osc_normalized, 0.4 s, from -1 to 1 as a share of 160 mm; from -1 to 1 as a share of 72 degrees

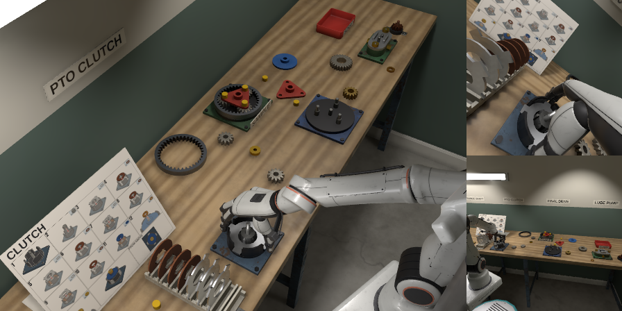R 471 227 38, 1 1 -100, 94 33 1, 125, tips 21 -6 177, 33 140 178, 9 140 178, -15 60 79, -31 60 72. Base. Camera -159 778 1275, 53 -42 -73, -62 -78 0

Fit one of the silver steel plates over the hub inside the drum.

[-0.002, 0.000, -0.042, 0.000, 0.000, 0.000, -0.62, 0.000, 0.000, 0.000, 0.000, 0.000, 0.000, 0.000, 0.000, 0.000, 0.000, 0.000, 0.000, 0.000, 0.000, 0.000, 0.000, 0.000, 0.000]
